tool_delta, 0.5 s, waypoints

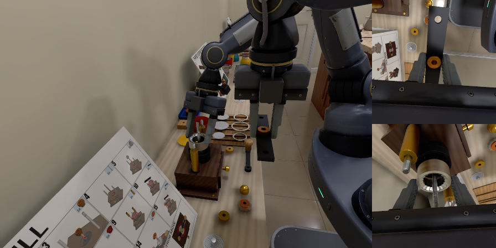R 5 333 507, -26 92 -31, 77 0 -64, 56. L 128 223 341, 0 100 0, 97 0 -24, 26. Base. Camera 1285, -5 50 87, 100 9 0

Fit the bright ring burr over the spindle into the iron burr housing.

R503501507500500500490 L500500499500500500489 B500500500
